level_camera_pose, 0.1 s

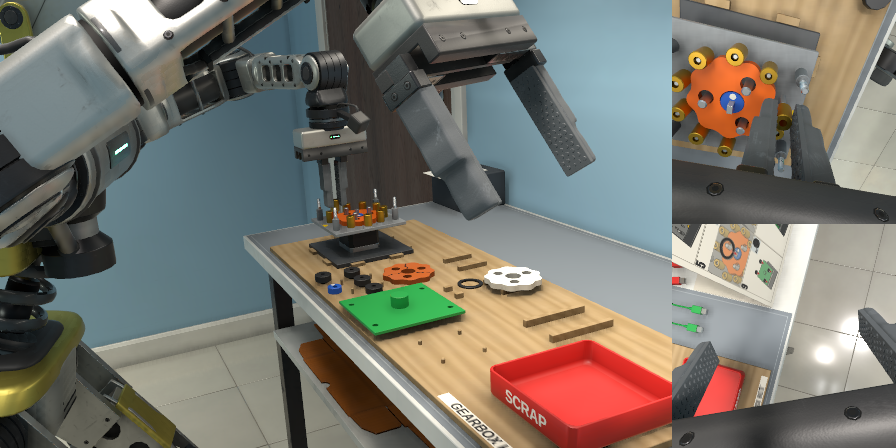R 108 89 403, 41 83 -38, -68 0 -73, 110. L -23 266 1107, 0 100 0, -93 0 -36, 12. Base. Camera 378, -2 27 96, 100 8 0
R527522351541583462432500427110 L494567527500600500407500464012 B500500500

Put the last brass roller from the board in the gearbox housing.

R527522351540583462432500427110 L494568527500600500407500464000
